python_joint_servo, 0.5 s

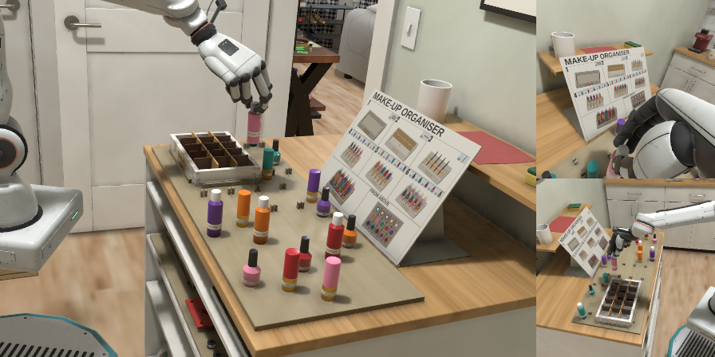R joints -30 -6 109 -51 53 78, 602 230 229, 26 32 -91, 82 -58 3, 11, tips 22 51 176, 34 82 178, 9 85 178, -14 61 79, -31 59 73. Torso joints 361. Camera 702 -1221 668, -3 92 -40, 99 7 8
arm.servo_j([-0.528, -0.104, 1.896, -0.891, 0.928, 1.364])
arm.gripper.move(0.011)
arm.move_thumb(0.022, 0.051, 0.176)
arm.move_index(0.034, 0.082, 0.178)
arm.move_middle(0.009, 0.085, 0.178)
arm.move_ring(-0.014, 0.061, 0.079)
arm.move_little(-0.031, 0.059, 0.073)
torso.move(0.361)

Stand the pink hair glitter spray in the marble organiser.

arm.servo_j([-0.609, -0.087, 2.001, -0.974, 0.871, 1.556])
arm.gripper.move(0.000)
arm.move_thumb(0.022, 0.060, 0.173)
arm.move_index(0.033, 0.077, 0.177)
arm.move_middle(0.009, 0.079, 0.176)
arm.move_little(-0.030, 0.059, 0.073)
